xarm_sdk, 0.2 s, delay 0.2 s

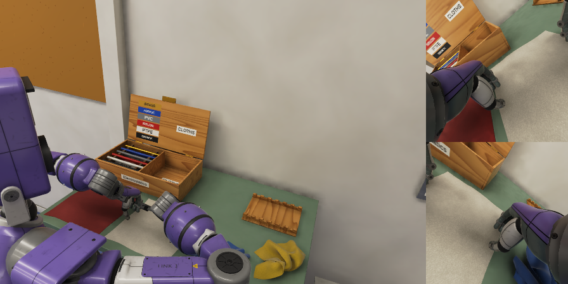R 477 -216 31, -1 0 -100, 100 -4 -1, 34, tips 15 23 124, 21 72 125, 4 71 125, -12 72 122. L 486 -7 30, 0 0 -100, -100 4 0, 34, tips 15 -22 125, 21 -71 126, 4 -72 126, -13 -71 121. Base. Camera -201 -588 787, 83 33 -46, 40 -91 6
right.set_servo_cartesian([477.1, -216.5, 30.6, -179.7, 0.0, 87.7])
right.set_gripper_position(300)
right.move_thumb(15.3, 22.6, 124.3)
right.move_index(20.9, 71.5, 125.4)
right.move_middle(4.1, 71.4, 125.3)
right.move_ring(-12.4, 72.1, 121.7)
left.set_servo_cartesian([485.9, -7.4, 30.1, -179.8, 0.2, -92.4])
left.set_gripper_position(299)
left.move_thumb(14.7, -22.5, 124.5)
left.move_index(21.0, -70.9, 125.9)
left.move_middle(4.2, -71.6, 125.7)
left.move_ring(-12.8, -71.5, 121.3)
base.move(0.0, 0.0, 0.0)

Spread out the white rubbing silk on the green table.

right.set_servo_cartesian([476.9, -216.4, 22.0, -179.7, 0.0, 87.7])
right.set_gripper_position(296)
right.move_thumb(15.2, 22.7, 124.3)
right.move_index(20.9, 71.6, 125.0)
right.move_middle(4.1, 71.3, 125.3)
right.move_ring(-12.4, 71.4, 121.7)
left.set_servo_cartesian([485.9, -7.4, 22.1, -179.8, 0.1, -92.4])
left.set_gripper_position(297)
left.move_thumb(14.8, -22.3, 124.5)
left.move_index(20.9, -70.9, 125.9)
left.move_middle(4.3, -71.7, 125.6)
left.move_ring(-12.7, -71.5, 121.3)
base.move(0.0, -0.1, 0.0)
